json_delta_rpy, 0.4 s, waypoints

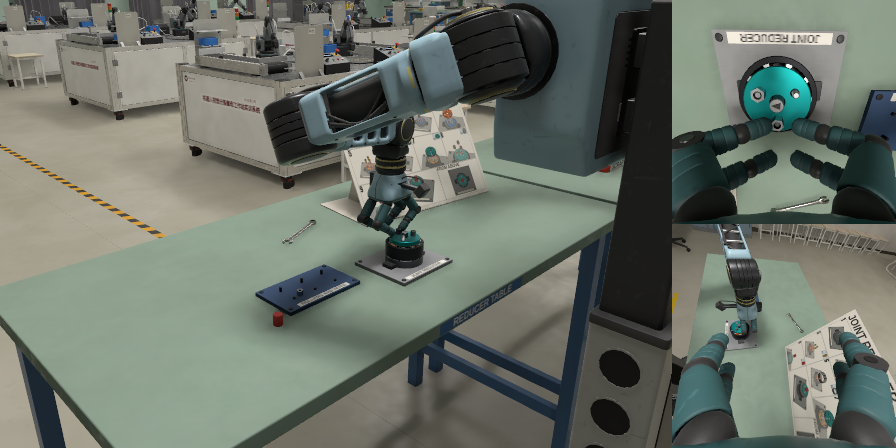R 420 -218 344, 30 76 -57, 95 -22 21, 112, tips 19 -66 131, 19 66 131, -19 66 131, -19 -66 131. L 387 32 55, 0 0 -100, 0 100 0, 16, tips 19 14 109, 19 -18 110, -19 -14 109, -19 14 109. Base. Camera -345 885 525, 67 -64 -37, -70 -72 -1

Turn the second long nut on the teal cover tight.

{"right": {"position": {"x": -2.3, "y": 2.3, "z": 1.2}, "rotation": {"roll": -0.1, "pitch": -0.1, "yaw": 0.0}, "ring": {"ring_x": 0.0, "ring_y": 0.1, "ring_z": 0.0}}, "left": {"position": {"x": 8.1, "y": -19.9, "z": -0.2}, "rotation": {"roll": -0.1, "pitch": -0.1, "yaw": -0.3}, "grip": 0.11, "thumb": {"thumb_x": 0.0, "thumb_y": 0.3, "thumb_z": 0.1}, "index": {"index_x": 0.0, "index_y": 4.4, "index_z": -1.0}, "middle": {"middle_x": 0.0, "middle_y": 0.0, "middle_z": -0.2}, "ring": {"ring_x": 0.0, "ring_y": 0.3, "ring_z": 0.2}}, "base": {"forward": -0.3, "left": 0.3, "turn_left": 0.1}}
